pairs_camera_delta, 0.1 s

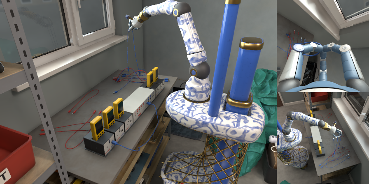R -64 -502 1528, -52 18 84, 49 -74 46, 0, tips 0 -7 132, 5 3 135, -6 5 133. Base. Camera 1501, -4 -88 -47

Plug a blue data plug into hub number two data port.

position x=-2 y=-11 z=-10 rotation rx=+1.4 ry=+0.4 rz=+1.3 grip=+21 thumb thumb_x=+0 thumb_y=+18 thumb_z=-16 index index_x=-24 index_y=-15 index_z=-29 middle middle_x=+23 middle_y=-15 middle_z=-25 | base forward=+0 left=+0 turn_left=+0.0
